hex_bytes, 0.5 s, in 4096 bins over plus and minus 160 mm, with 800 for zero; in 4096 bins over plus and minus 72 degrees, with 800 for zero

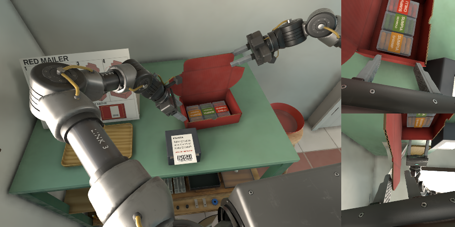R 212 469 624, -90 44 -5, 18 25 -95, 28. L 15 634 516, 55 83 10, 18 0 -98, 70. Base. Camera 706, -3 78 62, 100 4 0

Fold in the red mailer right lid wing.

7EA8827EE8837FD708CD28008008008008008005C7800800800
